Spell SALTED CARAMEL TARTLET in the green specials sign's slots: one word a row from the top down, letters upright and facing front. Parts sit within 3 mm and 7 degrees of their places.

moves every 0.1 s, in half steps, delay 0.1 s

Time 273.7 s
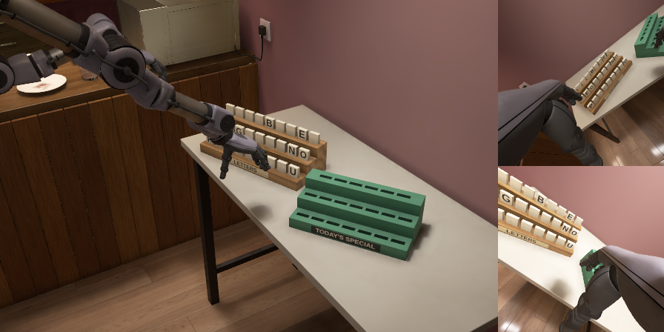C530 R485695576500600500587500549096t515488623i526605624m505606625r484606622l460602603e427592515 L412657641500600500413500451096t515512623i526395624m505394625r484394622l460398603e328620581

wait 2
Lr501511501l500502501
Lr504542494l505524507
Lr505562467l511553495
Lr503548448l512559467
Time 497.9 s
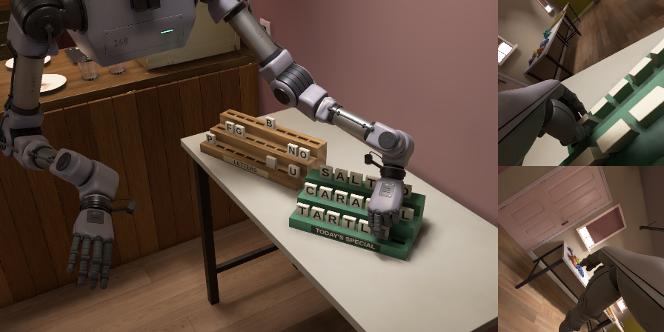C530 R413682456483579441539451422096t515488623i526605624m505606625r484606622l460602603e347654555 L576720536514599497555495583016t515469625i522437625m505438625r488458558l472461552e521642595

L497488503500496500500r500502506l500502505
L493476510499490502500r500501505l500501504
L487458520501482503500l500500503
L480440531501472503500r500500502l500500502
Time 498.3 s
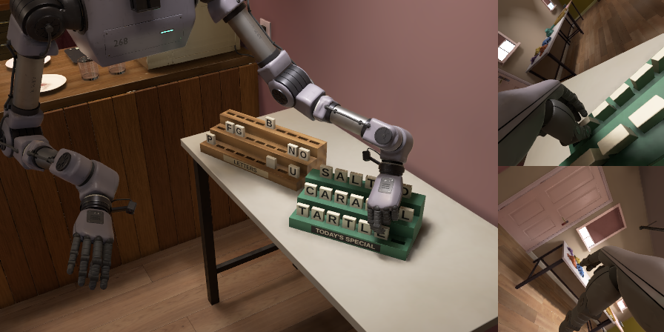C530 R413682455483579441539451422096t515488623i526605624m505606625r484606622l460602603e347654555 L575715538513599498549495587016t515469625i522438625m505438625r489460565l473463558e519645603

L469430543500460504500
L459426556499448506500
L449430569500436504500
L444438576502428505500
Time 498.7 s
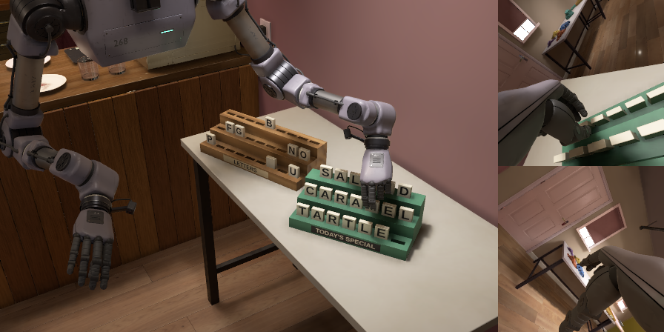C530 R413683456483579441539451422096t515488623i526605624m505606625r484606622l460602603e347654555 L567700550511599503516495599016t515469625i522438625m505438625r489460566l473463559e512648629

L438458580502422505500
L435474585503416503500
L431490590504412500500
L430498592507410499500
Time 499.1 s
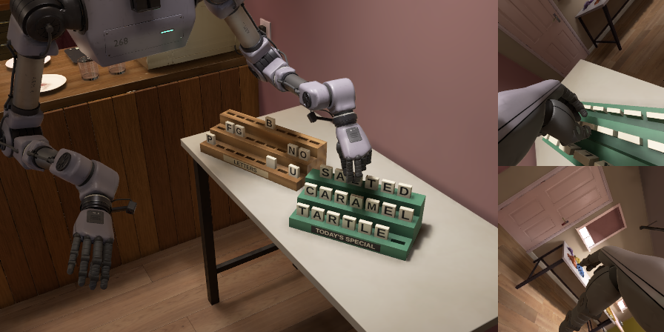C530 R413683456483579441539451422096t515488623i526605624m505606625r484606622l460602603e347654555 L554694567505599510461493592016t515469625i522438625m505438625r489460566l473463559e499645653

L429502594510408498500
L431502595511410496500
L430502596512410492500
L430502596515410491500
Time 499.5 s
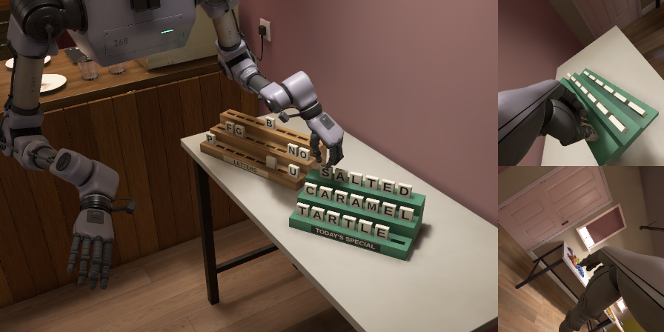C530 R413682456483579441539451422096t515488623i526605624m505606625r484606622l460602603e347654555 L539693586499599517414490550016t515469625i522438625m505438625r489460566l473463559e473647658

L431504595517410490500
L430506596518410488500
L429520596521412487500
L429536596522412485500
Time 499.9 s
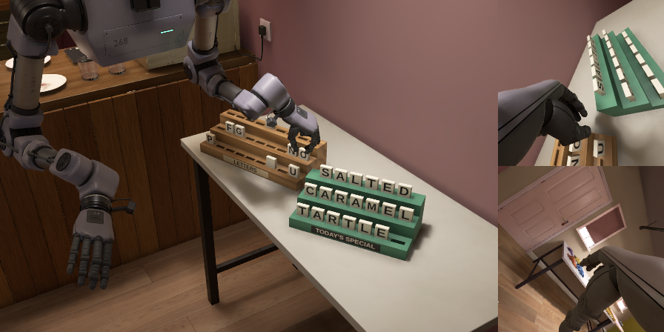C530 R413682456483579441539451422096t515488623i526605624m505606625r484606622l460602603e347654555 L525695606493597525401496490016t515469625i522438625m505438625r489460566l473463559e449648652

L430554592522412483500
L434564589522418483500
L444566576520430484500
L458560558516444487500
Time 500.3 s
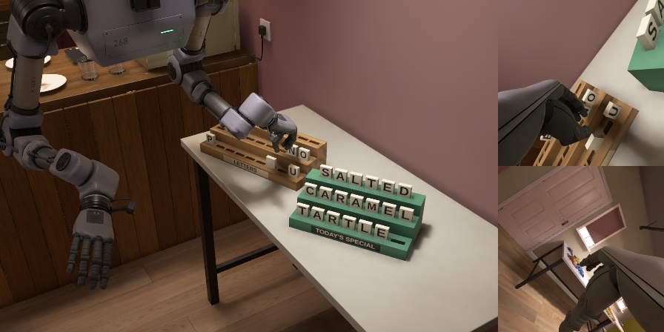C530 R413682456483579441539451422096t515488623i526605624m505606625r484606622l460602603e347654555 L512706623488594532422511438016t515469625i522438625m505438625r489460566l473463559e442647649

L470550539513460490500
L483536525509476495500
L487522514505488498500
L494512508
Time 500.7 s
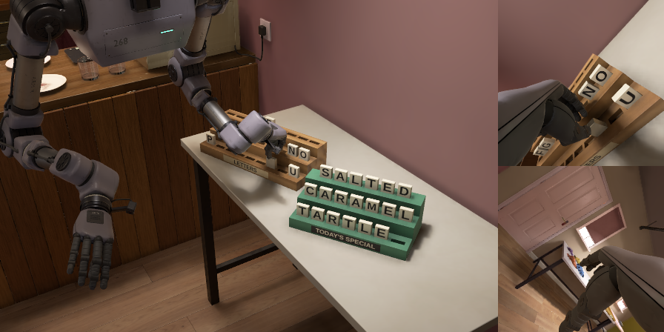C530 R413682456483579441539451422096t515488623i526605624m505606625r484606622l460602603e347654555 L507714630486592535437519425016t515469625i522438625m505438625r489460566l473463559e443648648

L497506503
hold
hold
L500510500
L499522502499500502500
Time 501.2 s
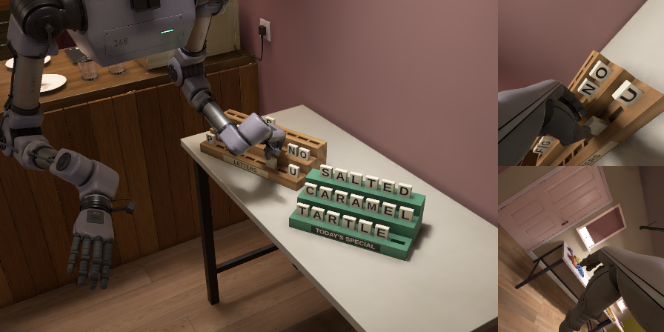C530 R413682455483579441539451422096t515488623i526605624m505606625r484606622l460602603e347654555 L507715630486592536437519425016t515469625i522438625m505438625r489460566l473463559e443648648

L499528502
L499524502
hold
L500504500
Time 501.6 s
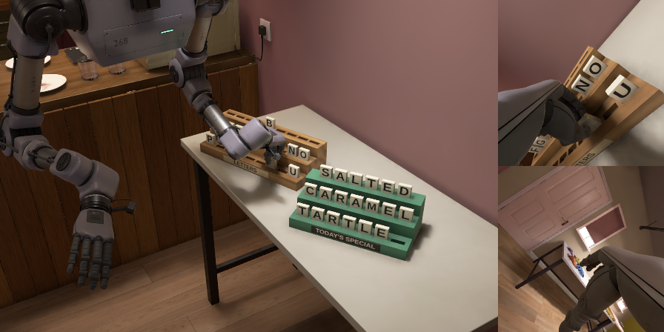C530 R413682455483579441539451422096t515488623i526605624m505606625r484606622l460602603e347654555 L507720630485592536437519425016t515469625i522438625m505438625r489460566l473463559e444649647

hold
hold
Lt500495500i500504500m500503500
Lt500494500i500505500m500505500
L498502499t500494500i499506500
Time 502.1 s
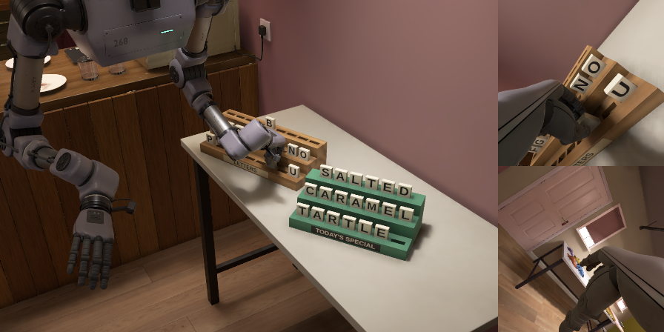C530 R413683456483579441539451422096t515488623i526605624m505606625r484606622l460602603e347654555 L507720630485592536437519425010t515466625i522441626m505440625r489460566l473463559e444649647

L498502499t500498500i500502500m500501500
Lt501494498i500503499m500501499
Lt501489496i500504498m500504498r500500497l500500498
L500494500t501488496i500505498
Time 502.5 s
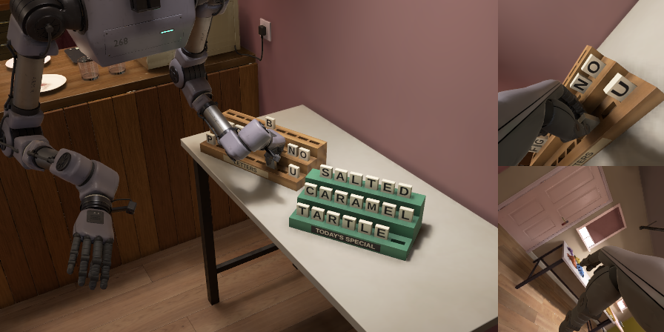C530 R413682455483579441539451422096t515488623i526605624m505606625r484606622l460602603e347654555 L507720630485592535437519425008t515464625i521442626m505441625r489460565l473463559e444649647

L500482500i499506498m500505498r500500497l500500497
L503464497500502500500r500500497
L508444492497506501500l500500498
L515426480495518502500r500500497l500500498
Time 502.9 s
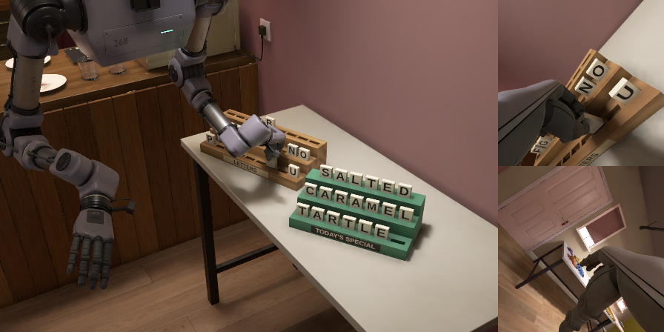C530 R413682455483579441539451422096t515488623i526605624m505606625r484606622l460602603e347654555 L507713629485593535435518426008t515464624i521442626m505441625r489460561l473463556e443647648

L526416463492532503500
L542410442487550505500r500499497l500499498
L560410421482568506500
L572420409482582506500
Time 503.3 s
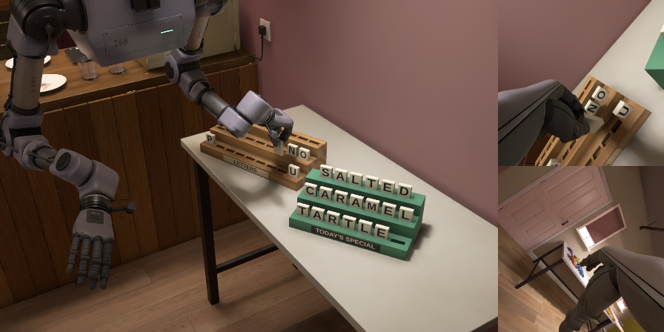C530 R413682455483579441539451422096t515488623i526605624m505606625r484606622l460602603e347654555 L516695618493595530414510450008t515464624i521442626m505441625r488459558l473462553e440646649

L576432400485590504500m500505498r500499499l500499498
L581450393487596501500
L581472393489598500500
L581488391493598497500t502489497i499507498r500499499l500499499
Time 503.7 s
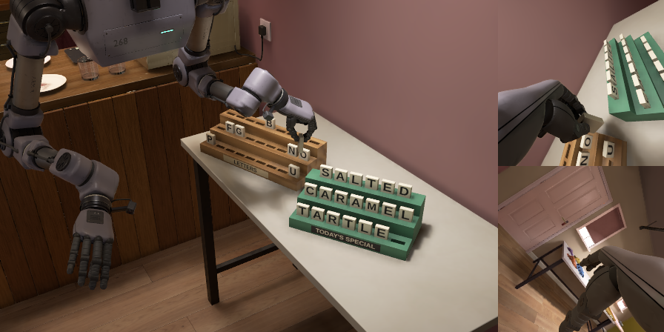C530 R413682455483579441539451422096t515488623i526605624m505606625r484606622l460602603e347654555 L532684597508597522401505512008t515464624i521442626m505441625r488458557l472461551e451649651

L584496390496600494500
L582500389501600494500
L581502393504598491500
L581502391507598488500
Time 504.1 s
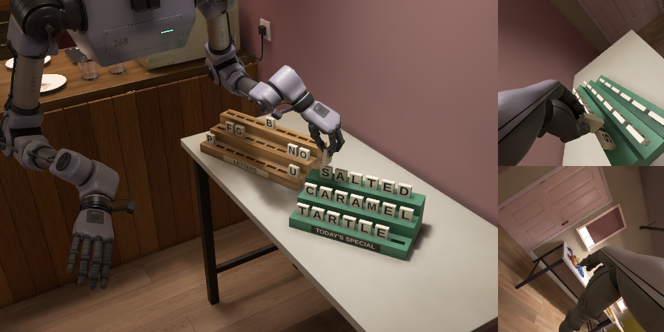C530 R413682456483579441539451422096t515488623i526605624m505606625r484606622l460602603e347654555 L549684574524596511433508574008t515464625i521442626m505441625r488457556l472460551e478649655

L581502393510594487500
L583508392515594485500
L582522396519590482500
L580542399522586479500
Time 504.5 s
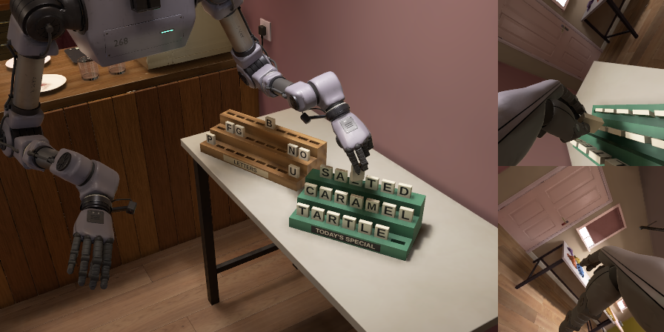C530 R413682456483579441539451422096t515488623i526605624m505606625r484606622l460602603e347654555 L566686553539592501493502600008t515464625i521442626m505441625r488457556l472460551e500650641

L573560405522580479500
L561572417520568483500
L549580432518556484500
L535580450514542487500
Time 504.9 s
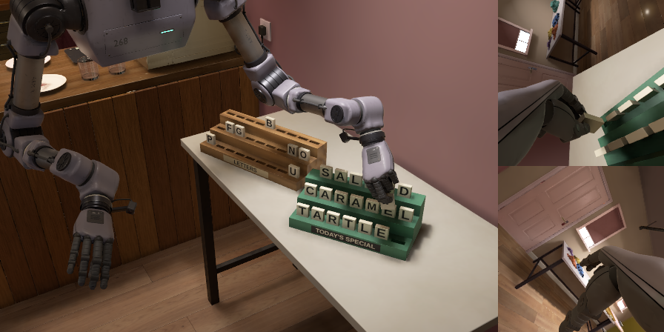C530 R413682455483579441539450422096t515488623i526605624m505606625r484606622l460602603e347654555 L580699535549587492540485591008t515464625i521442626m505441625r488457556l472460551e509652614

L520572469511528489500
L512558483508516492500
L505542493
L503528499
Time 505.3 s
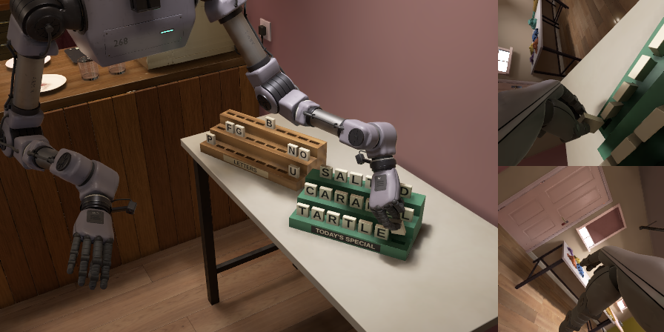C530 R413682455483579441539451422096t515488623i526605624m505606625r484606622l460602603e347654555 L583712530553584490551478583008t515464625i521442626m505441625r488457556l472460551e510650602

L502518501
hold
hold
L500500500
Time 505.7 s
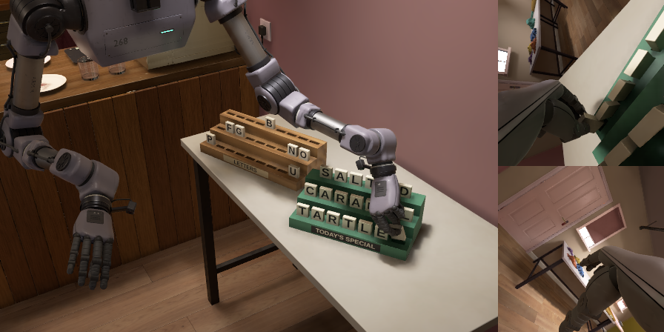C530 R413682456483579441539451422096t515488623i526605624m505606625r484606622l460602603e347654555 L583714530553584490551478583008t515464625i521442626m505441625r488457556l472460551e510650601

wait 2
L501508503497502501500
L501514503496502500500
L499512502
L494506498
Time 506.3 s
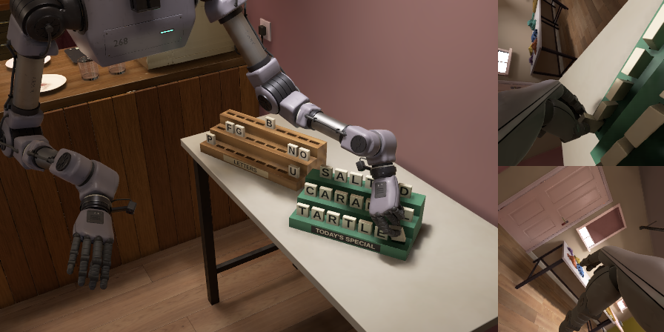C530 R413682456483579441539451422096t515488623i526605624m505606625r484606622l460602603e347654555 L583716530552584488552480583008t515464625i521442626m505441625r488457556l472460551e511650602

L493504497498500504500
L497504501497500507500
L508508506492498518500
L516510509490496528500
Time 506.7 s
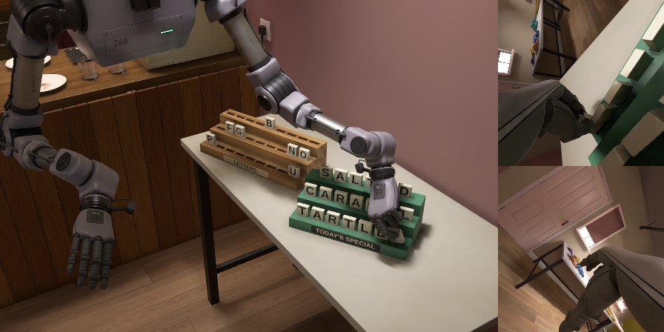C530 R413682455483579441539451422096t515488623i526605624m505606625r484606622l460602603e347654555 L582717530549586487552483584008t515464625i521442626m505441625r488457556l472460551e513649602

L522510509488496532500
L519510506491496531500
L514508504493498521500
L504502500
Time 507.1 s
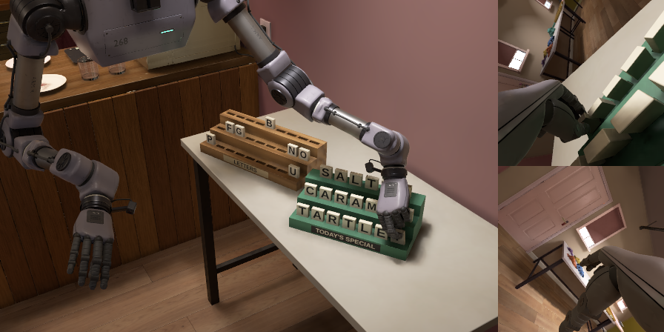C530 R413683456483579441539451422096t515488623i526605624m505606625r484606622l460602603e347654555 L586719531531593482551500586007t515464625i521442626m505442625r488457556l472460551e523641597

L499500502
hold
Lt500491497i500505498m500503499
Lt500497499i500502499m500501499
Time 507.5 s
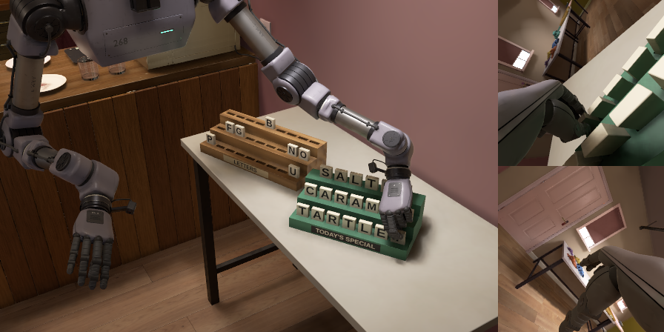C530 R413682456483579441539451422096t515488623i526605624m505606625r484606622l460602603e347654555 L586719531529594481552502586007t515464625i521442626m505442625r488457556l472460551e523641597

Lt500501500i500499500m500499500
hold
Lt500501500i500499500m500499500
Li500499500m500499500
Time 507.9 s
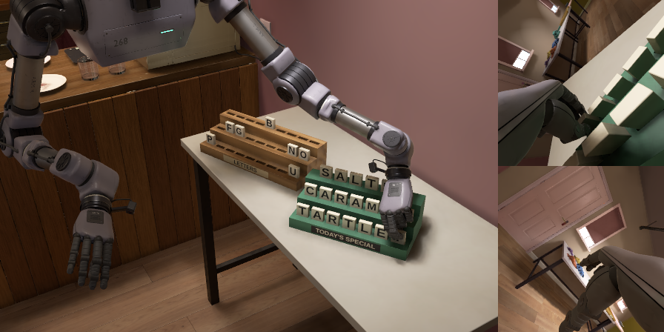C530 R413682456483579441539451422096t515488623i526605624m505606625r484606622l460602603e347654555 L586719531529594481552502586011t515466625i522441626m505440625r488457556l472460551e523641597

Lt500503500i500497500m500497500
Lt500503500i500497500m500497500
Li500497500m500498500r500501503l500501503
Li500499500r500501505l500501504
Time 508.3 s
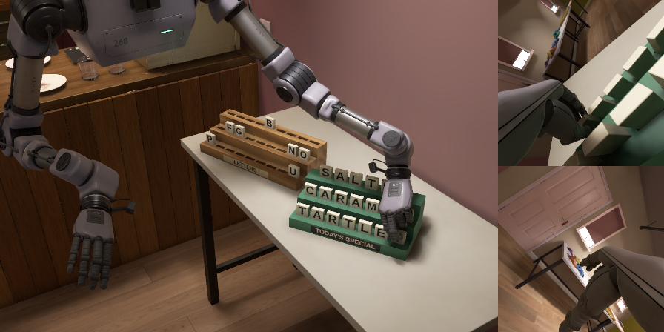C530 R413682456483579441539451422096t515488623i526605624m505606625r484606622l460602603e347654555 L586719531529594481552502586017t515469625i522437626m505437625r488458557l472460551e523641597

Lr500501505l500501504
Lm500501500r500501505l500501504
hold
hold
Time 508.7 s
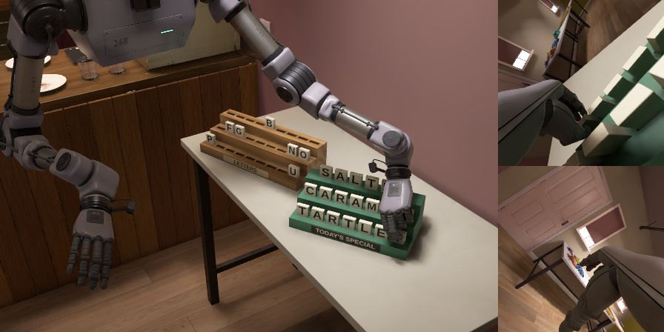C530 R413682456483579441539451422096t515488623i526605624m505606625r484606622l460602603e347654555 L586719531529594481552502586017t515469625i522437626m505438625r489459563l473462557e523641597

L500488500t500502499i500498499m500497500r500500501l500500501
L500472500502504501500t500506499i501494499m500493500r500500502l500500502
L499452502504508500500t500509500i501491500m500491500
L498436499504512500500t500511500i501490500m500490500
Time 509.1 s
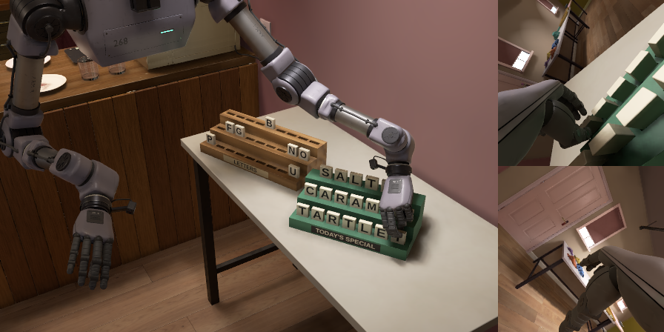C530 R413682456483579441539451422096t515488623i526605624m505606625r484606622l460602603e347654555 L586714532529594481554500584028t515475624i522431625m505432625r489459565l473462559e523642599

L497424503509524499500t500511500i501490500m500489500
L496418505515540500500t500509500i501492500m500491500
L495416502522558501500
L492422503526568500500
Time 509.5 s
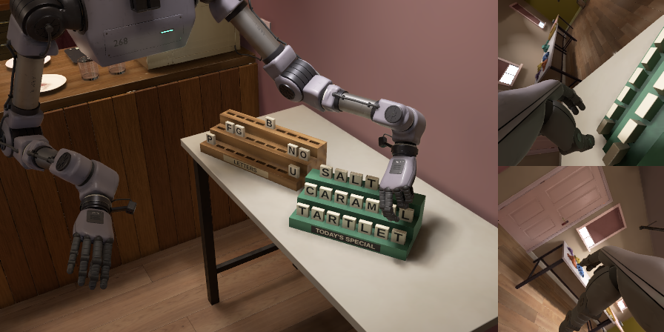C530 R413683456483579441539451422096t515488623i526605624m505606625r484606622l460602603e347654555 L584698533525595483574492567051t515486624i523421625m505420625r489459565l473462559e527638598

L492438503523562501500i500499500
L492454503518552503500
L495476502512538503500
L496490500508524501500
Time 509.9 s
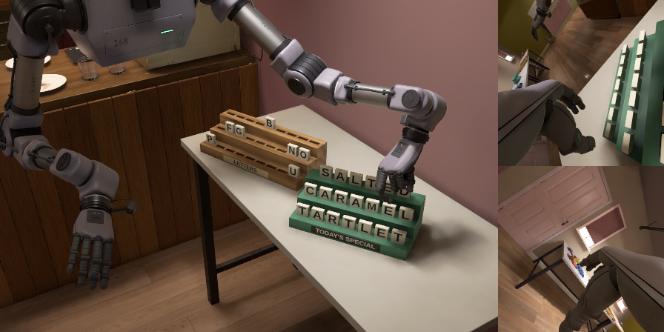C530 R413682455483579441539451422096t515488623i526605624m505606625r484606622l460602603e347654555 L583688533519597487593486534052t515487624i523420625m505419625r489459565l473462559e530631586

hold
L497500501502504501500
hold
hold
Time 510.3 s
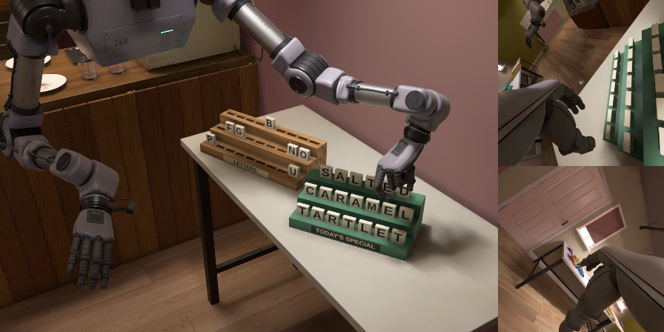C530 R413682456483579441539451422096t515488623i526605624m505606625r484606622l460602603e347654555 L583688534518598488595486529052t515487624i523420625m505419625r489459565l473462559e531630584

hold
hold
hold
hold
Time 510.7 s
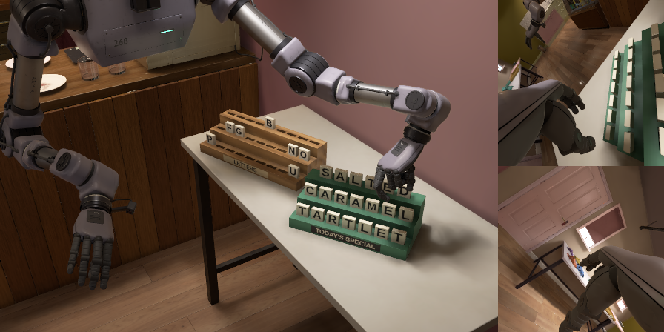C530 R413682456483579441539451422096t515488623i526605624m505606625r484606622l460602603e347654555 L582688533518598488595486529052t515487624i523420625m505419625r489459565l473462559e531629584

hold
hold
hold
hold
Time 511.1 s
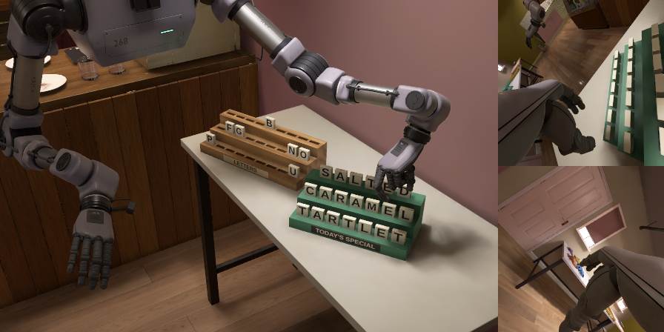C530 R413682456483579441539451422096t515488623i526605624m505606625r484606622l460602603e347654555 L582688533518598488595486529052t515487624i523420625m505419625r489459565l473462559e531629584

done
